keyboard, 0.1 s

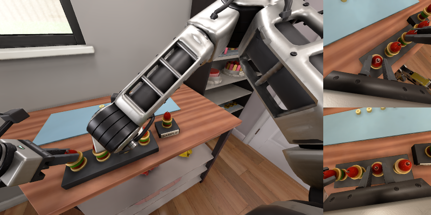R -133 294 231, -29 80 53, 88 0 48, 28. L -269 295 169, 24 80 55, 92 0 -40, 29. Base. Camera 388, 0 59 81, 100 0 0

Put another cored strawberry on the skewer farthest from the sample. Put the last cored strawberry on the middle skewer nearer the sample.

R> x2 L> x1
